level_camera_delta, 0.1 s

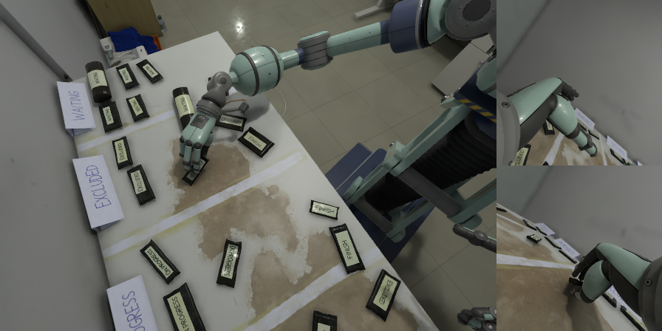R -140 542 251, -22 82 -53, -31 -58 -75, 20, tips 15 26 124, 25 60 127, 7 61 126, -10 41 61. L 312 347 -1, -93 17 32, 35 20 91, 96, tips 15 12 123, 21 -106 124, 4 -106 125, -13 -107 122. Camera 577, 0 91 42, 100 0 0

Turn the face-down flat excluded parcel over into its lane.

R499498497500500500535t500484501i499518499m499521500r500499504
